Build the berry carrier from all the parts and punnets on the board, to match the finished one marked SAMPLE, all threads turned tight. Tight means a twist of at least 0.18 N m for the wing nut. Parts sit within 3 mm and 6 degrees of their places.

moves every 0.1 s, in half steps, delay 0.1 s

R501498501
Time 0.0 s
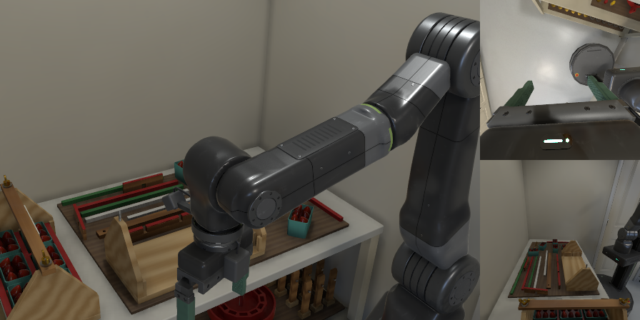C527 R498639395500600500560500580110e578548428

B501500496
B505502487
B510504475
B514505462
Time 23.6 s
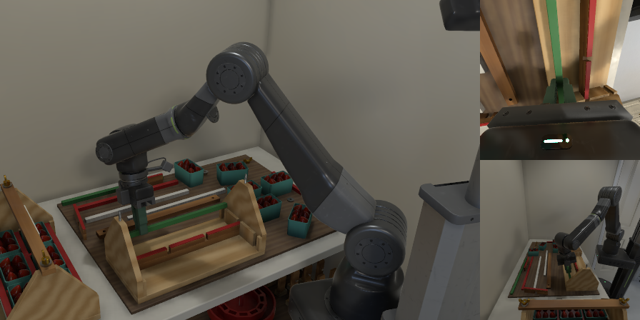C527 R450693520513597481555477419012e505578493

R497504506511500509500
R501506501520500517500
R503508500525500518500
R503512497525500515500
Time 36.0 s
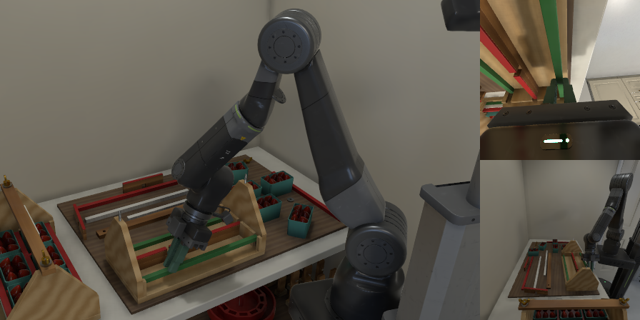C527 R470697490460588474556500417012e527559484

R503528500
R503514500
hold
hold
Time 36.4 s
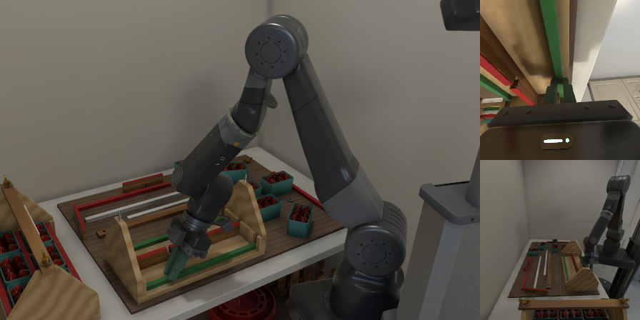C527 R470702490461588473556500417012e522562486

R501500499500500500510
hold
hold
hold
hold
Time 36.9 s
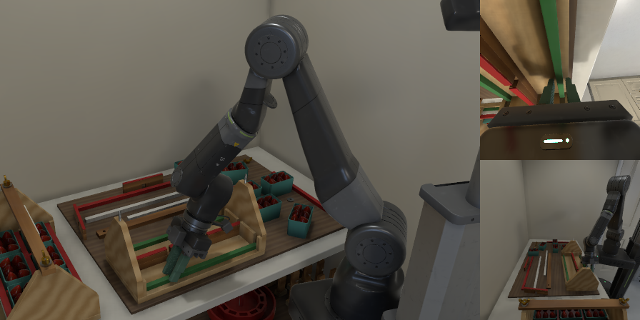C527 R470702490461588473556500417022e522562486

hold
R511478509501500499500
R516456521503500497500
R507448540505500493500
R489454559505500490500
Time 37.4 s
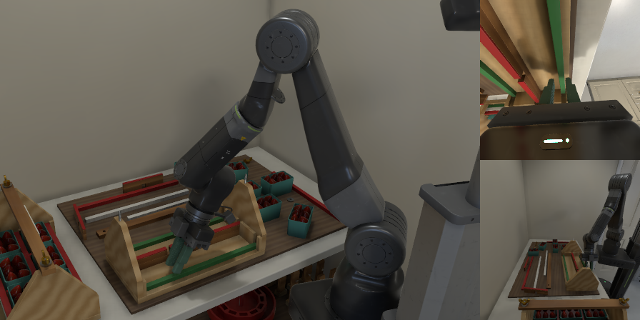C527 R472696493462589475556500417022e527559485

R468464575506500489500
R455474581509500489500
R446484584511500488500
R443490584511500488500
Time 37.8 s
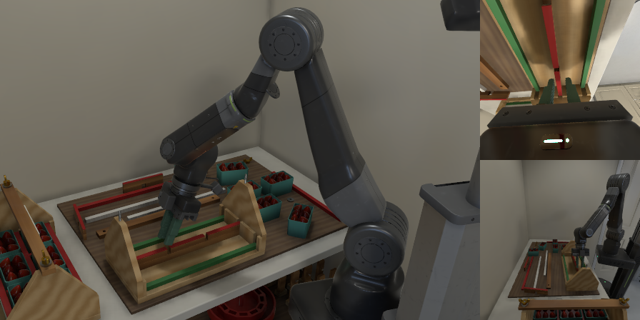C527 R464688510470593479556500417022e528559487

R442496582511500488500
R441498581509500489500
R439502579509500489500
R438504578509502489500
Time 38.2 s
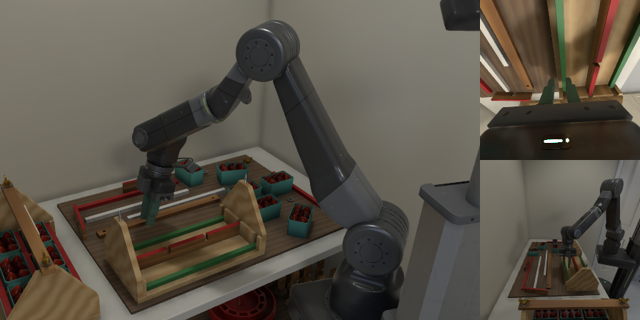C527 R451688528479597486556500417022e519566494

R440508576509500489500
R440510576509500489500
R437514576511500488500
R437516573511500488500
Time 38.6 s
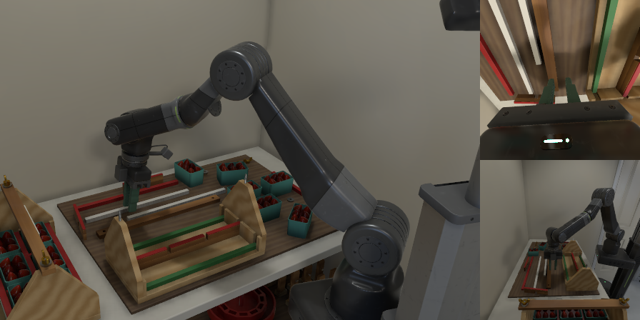C527 R436690546489599492556500417022e507579502

R440522571509500489500
R444526567508500490500
R459528548506500492500
R477526529506500495500
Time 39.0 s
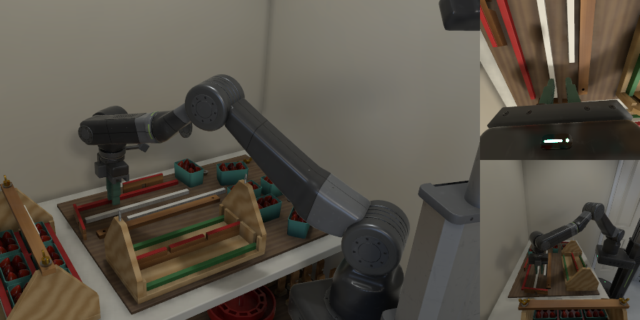C527 R423696561498600498556499417022e494599509

R489514512
hold
hold
hold
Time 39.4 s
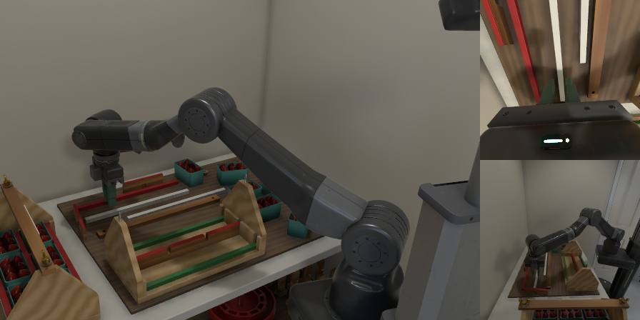C527 R421699563500600500556500417022e490608511

hold
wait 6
R502514496
R502528496
R500532497
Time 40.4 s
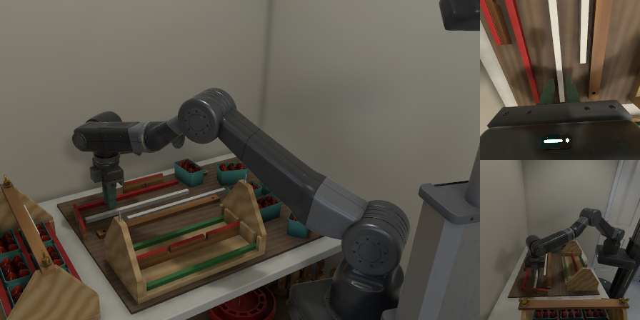C527 R421701563500600500556500417022e490608511

R501526499
R503522497
R501518499
R501510499
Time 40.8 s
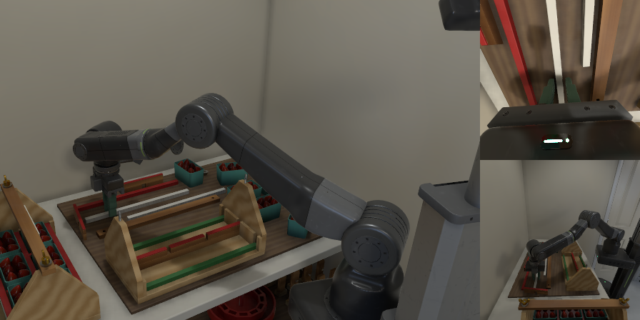C527 R421707563500600500556500417022e489611511

hold
hold
R503496500500500500485
hold
hold
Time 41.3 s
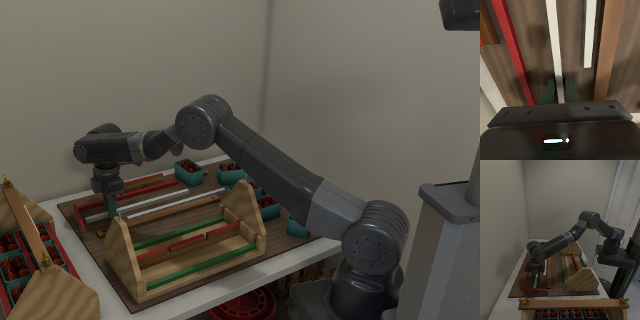C527 R421708563500600500556500417022e489612512

hold
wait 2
R503478497
R505456493
R517446477497500497500
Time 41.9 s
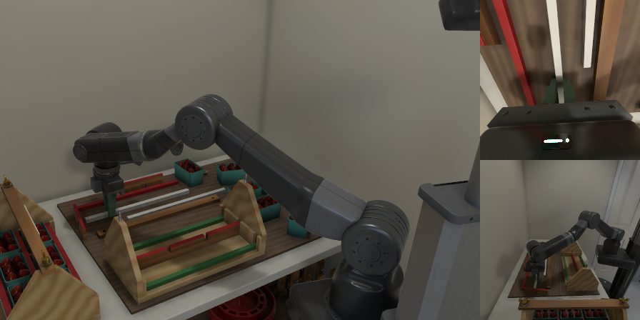C527 R421707563500600500556500417012e489611511

R530448456493500495500
R543444440492500494500
R550440427490500492500
R555442421489500491500
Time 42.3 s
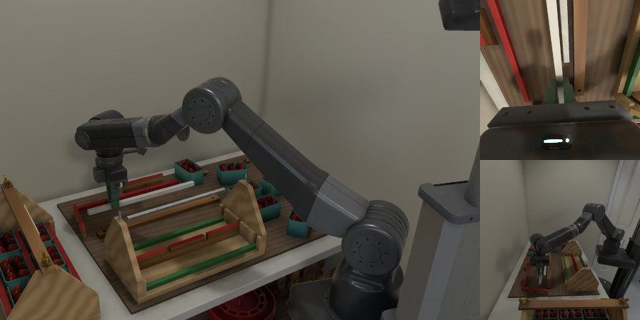C527 R426695555502600496556495417012e494598507

R556446419488500492500
R556450419488500492500
R557454416489500491500
R557464416490500492500
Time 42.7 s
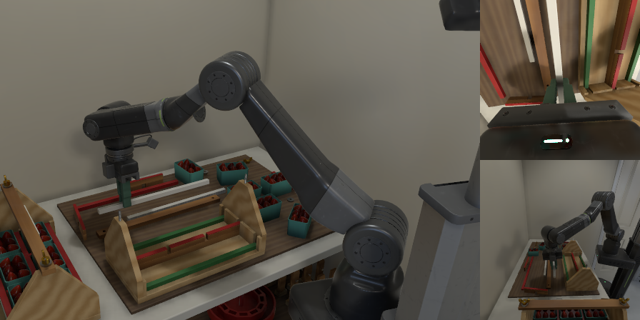C527 R438684537508599488555486418012e503582499

R553478422489500494500
R541498444492500494500
R524514467
R511514485
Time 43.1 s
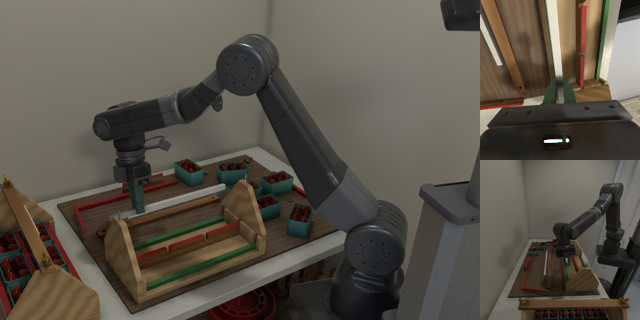C527 R449679521512597481554478419012e510573492

hold
hold
hold
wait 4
R501500499499500499500
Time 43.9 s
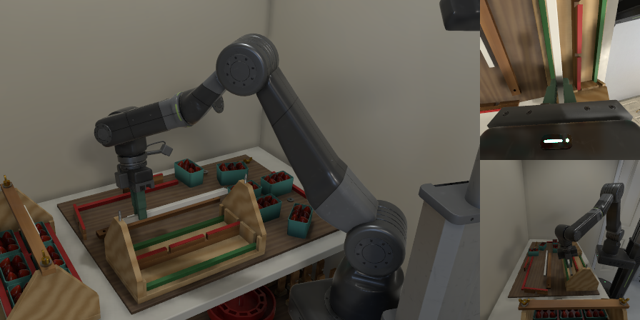C527 R450681520513597481554477419012e509573491

R501508499
R503528500
R503544500
R501548499
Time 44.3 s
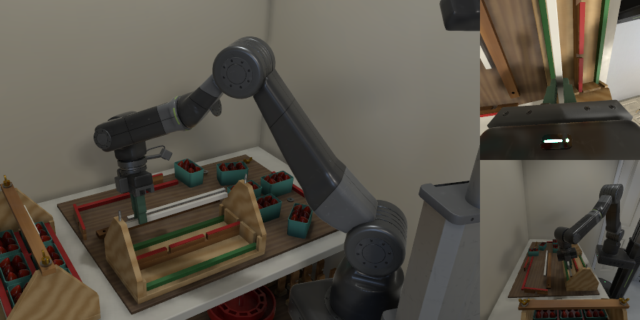C527 R450686520514597480554476420012e508575492

R501544499
R498526504
R497508508503500503500
R498504507511498509500
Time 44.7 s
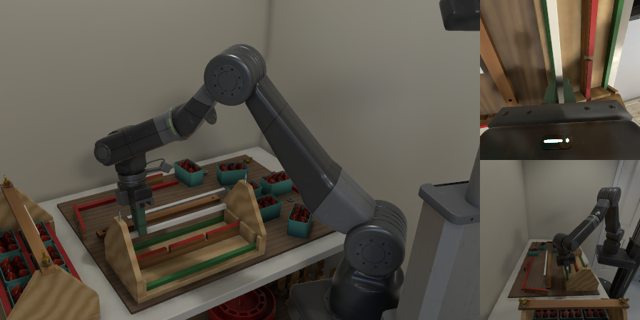C527 R449693521513597480554476419012e504579493

R500506500519498515500
R501508499525500518500
R504512499526500517500
R503524497517500509500
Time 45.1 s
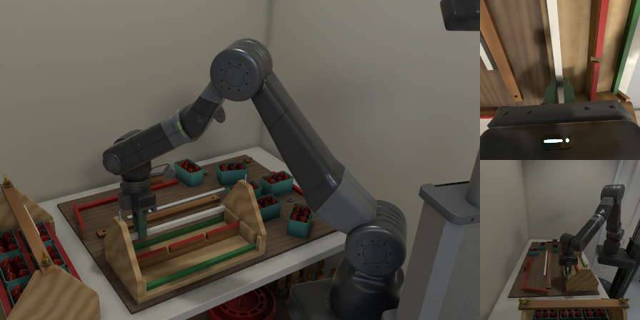C527 R449696521503600495556494418012e507575490

R501530499
R501522499
hold
hold
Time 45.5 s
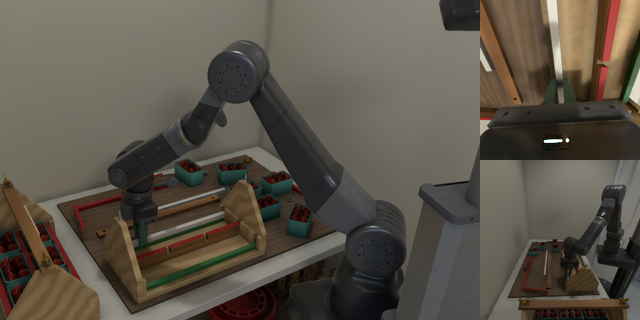C527 R449700521500600500556500417012e506576488

R503500500499500501510
R503500500499500501509
hold
hold
hold
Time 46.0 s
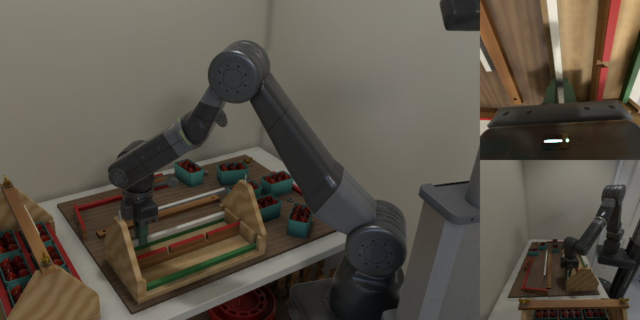C527 R449700521500600499556500417018e506576488

R501498499
hold
hold
R503480500500498500500
R504462504500492500500
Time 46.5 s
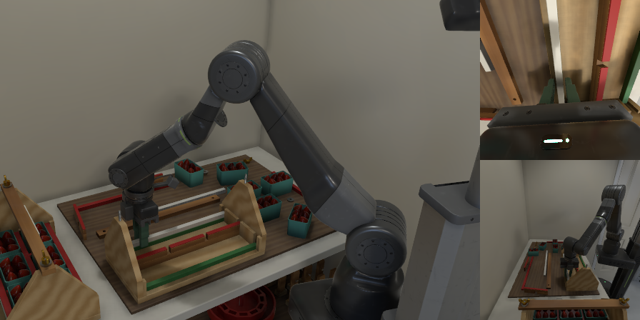C527 R449701521500600499556499417021e506576488

R511466515501482501500
R516478523501470501503
R520486528500466500500
R521488529500464500500
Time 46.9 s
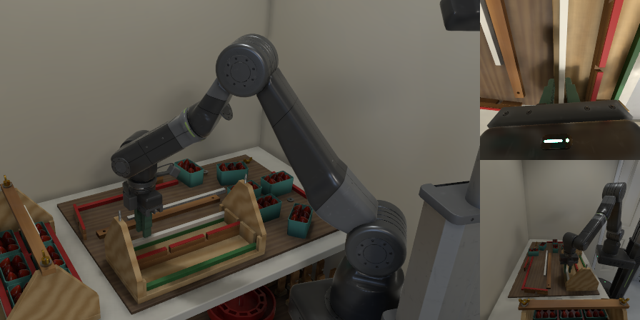C527 R451694524499600500567500426021e509572489

R521490529500464500500
R520490531500464500500
R520490531500464500500
R520490531501464499500
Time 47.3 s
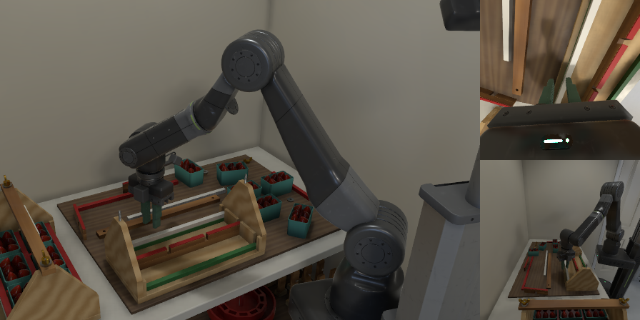C527 R455692531499600499585500447024e512571492

R521492529501464499500
R521492529500466500500
R523492531500466500500
R521492529501464501500
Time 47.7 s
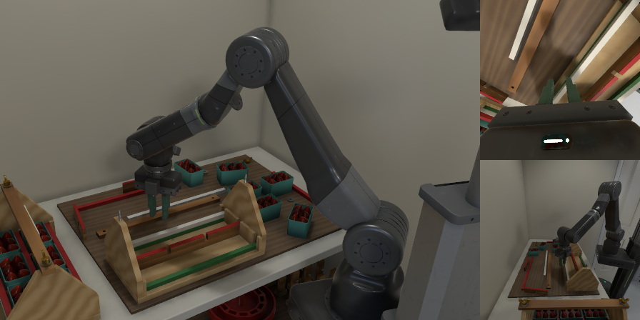C527 R459691538500600499596500472024e514570496

R520492531501464501500
R520492531500464500500
R521492529500464500500
R521492529500464500500
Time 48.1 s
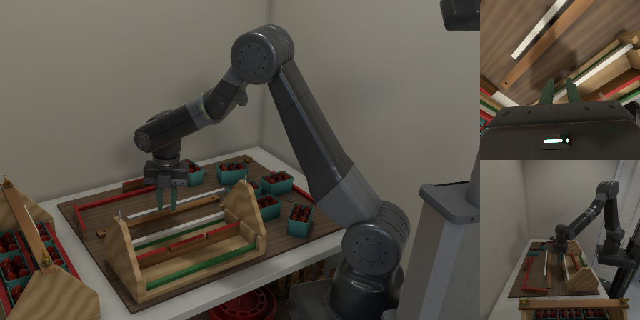C527 R463689545500600500600500500024e517570499

R521492532500466500500
R520494531500466500500
R521494529500464500500
R521494529501464501500
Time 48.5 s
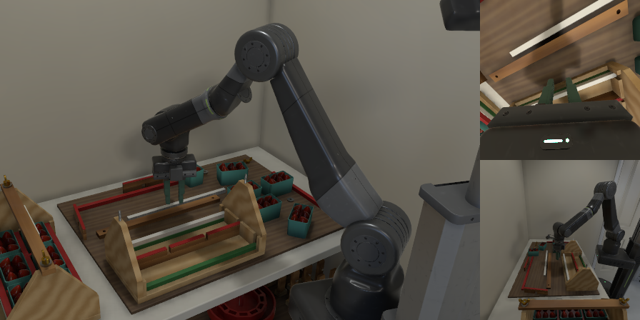C527 R468688552500600499596500527024e519570503

R523494531501464501500
R521494529501464499500
R521494529501464499500
R521494529500464500500
